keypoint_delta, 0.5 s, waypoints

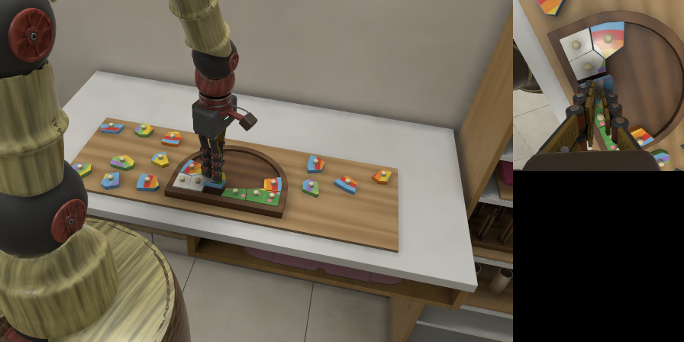R -52 714 798, 0 100 0, 50 0 87, 9. Base. Camera 792, 4 67 75, 100 -5 0

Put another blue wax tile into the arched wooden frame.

R500508500505500506496500491 B500500500
